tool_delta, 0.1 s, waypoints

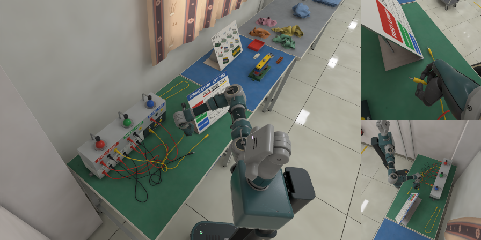R 76 1172 926, -35 86 36, 93 37 2, 1, tips 18 35 106, 19 57 107, 7 45 63, -10 43 56, -22 42 51. Base. Camera 1249, 4 76 65, 100 -5 0

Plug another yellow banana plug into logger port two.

R504469513524488476499t500504499i500496499m500500500r500500500l501499500 B500499499
